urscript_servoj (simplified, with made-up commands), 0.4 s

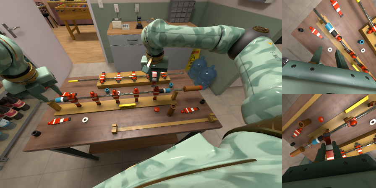R joints 101 49 -90 114 131 -121 -38, 435 -236 199, 4 -13 -99, 58 81 -8, 22. L joints 79 41 -60 106 125 -140 -51, 500 219 212, 19 6 -98, 32 -95 0, 42. Torso joints 371. Base. Head -23 50. Camera 125 -30 523, 59 -25 -77, -39 -92 0
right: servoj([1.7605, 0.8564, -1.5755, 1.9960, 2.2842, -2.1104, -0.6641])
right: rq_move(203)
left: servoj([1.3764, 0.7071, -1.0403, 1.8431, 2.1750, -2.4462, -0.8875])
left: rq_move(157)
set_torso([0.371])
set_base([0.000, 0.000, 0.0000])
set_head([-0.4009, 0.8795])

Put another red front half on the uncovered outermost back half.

right: servoj([1.7700, 0.9141, -1.5886, 1.8958, 2.2305, -2.0693, -0.5380])
right: rq_move(226)
left: servoj([1.3771, 0.7070, -1.0411, 1.8434, 2.1757, -2.4464, -0.8865])
left: rq_move(156)
set_base([0.000, 0.000, 0.0001])
